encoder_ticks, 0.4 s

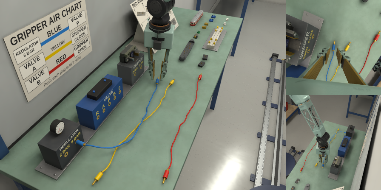R joints 59 47 104 -3 28 70, 422 -670 60, -1 -2 -100, -80 60 0, 30. Torso joints 227. Base. Camera 916 181 750, -34 -69 -64, -90 44 0
2721,2581,3234,2018,2369,2846,30,227,0,0,2048

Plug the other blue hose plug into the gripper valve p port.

2720,2603,3231,2010,2355,2848,30,227,0,0,2048
